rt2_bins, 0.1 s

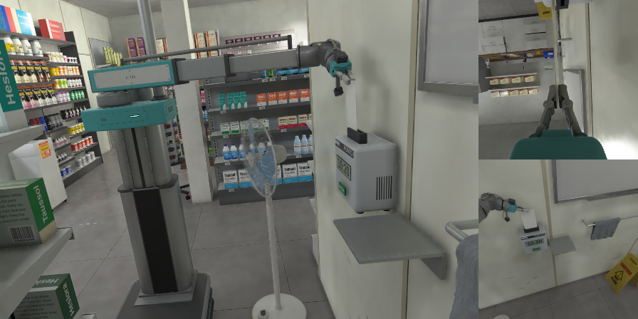R 501 849 1376, 91 2 -42, 0 100 4, 0. Camera 1432 538 1436, -96 -3 -27, 0 99 -11

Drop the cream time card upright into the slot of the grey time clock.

0 128 131 128 128 128 128 255
